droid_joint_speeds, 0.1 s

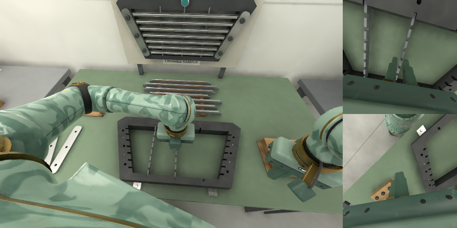R joints -45 147 38 137 111 -57 110, 322 -179 152, -1 1 -100, 16 99 1, 0. L joints 61 33 -78 125 104 -123 -31, 331 103 63, 0 0 -100, 34 -94 0, 14. Torso joints 364. Base. Head 23 53. Camera 126 29 542, 56 24 -80, 40 -92 0

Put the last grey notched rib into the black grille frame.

[0.00, -0.01, 0.00, 0.00, 0.00, 0.00, -0.01, 1.00, 0.08, 0.38, 0.06, 0.07, 0.12, 0.08, 0.24, 0.87, 0.000, 0.000, 0.000, 0.00, 0.00, 0.00]
